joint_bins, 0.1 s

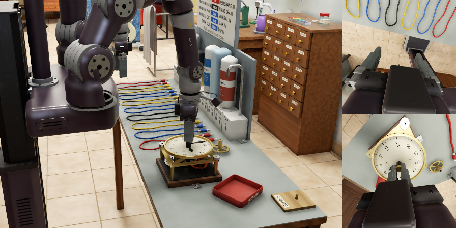R joints -18 29 32 106 -1 12 -134, 372 -86 130, 0 0 -100, 45 90 0, 14. L joints 43 0 33 126 0 21 -44, 238 355 235, 0 -1 -100, -1 -100 1, 94. Torso joints 784. Base. Camera -47 -1241 711, 27 88 -38, 96 -29 1

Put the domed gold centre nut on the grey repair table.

128 128 128 128 128 128 107 0 128 128 128 128 128 128 128 255 128 128 128 128
